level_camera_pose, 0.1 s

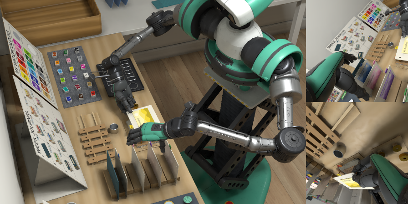R -83 1487 1462, 51 9 -86, -3 100 9, 0, tips 15 42 124, 24 54 125, 6 54 125, -10 43 56, -22 42 51. L -10 1347 1167, -21 98 8, 93 22 -29, 96, tips 15 12 123, 21 -106 124, 4 -106 125, -13 -107 122, -28 -104 102. Base. Camera 1553, 1 70 71, 100 -1 0
R479872615551509414497600509000t500500500i500500500m500500500r500500500l500500500 L498837542479598508593522471096t500500500i500500500m500500500r500500500l500500500 B500500500

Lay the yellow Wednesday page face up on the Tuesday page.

R479873616547509412496600508000t502519492i497489495m499491495r500499500
